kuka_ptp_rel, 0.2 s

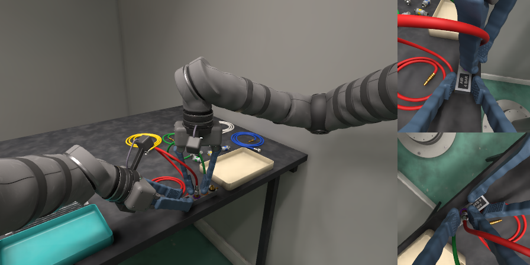R joints 45 42 -47 112 116 -140 -19, 474 -234 51, 0 -1 -100, 82 58 0, 14. L joints 79 3 -112 61 -40 53 -106, 499 -201 25, -31 -75 -59, -92 38 0, 27. Camera 234 183 396, 46 -80 -39, -86 -50 1

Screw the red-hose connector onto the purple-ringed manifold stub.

R: PTP_REL {A1 0.08, A2 0.08, A3 -0.10, A4 -0.03, A5 -0.07, A6 0.19, A7 -0.14}
L: GRIP(16.9)
